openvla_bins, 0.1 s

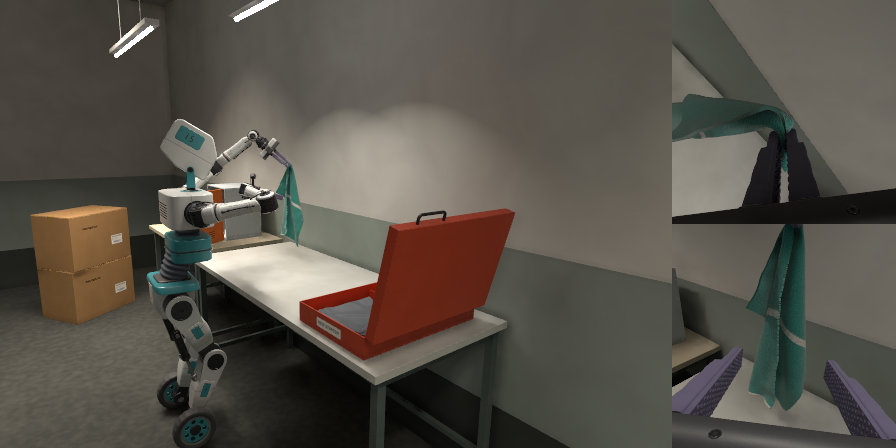R -354 -150 2386, 38 8 92, 92 10 -39, 99. L -282 -348 2523, 75 62 22, 66 -74 -14, 8. Base. Camera 1512, 1 -98 -19

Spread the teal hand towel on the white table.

125 126 134 126 135 130 194 132 130 127 128 126 127 15 128 128 128
